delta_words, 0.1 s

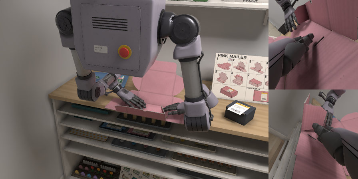R 262 742 1118, -16 98 15, -84 -21 51, 29, tips 56 104 74, 30 143 97, 5 153 102, -20 145 97, -44 122 85. L -22 762 1267, 20 98 2, -89 17 43, 29, tips 55 -104 74, 30 -143 97, 5 -153 102, -20 -145 97, -44 -120 88. Base. Camera 1593, 0 44 90, 100 -1 0

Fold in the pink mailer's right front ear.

R right 53 up 10 near 20 tipnear 3 open 1t500500500i500500501m500500499r500499501 L left 8 down 13 near 2 tipaway 2 tipleft 5 close 15t500500500i498514513m500520518r500500500l500498497 B500500500
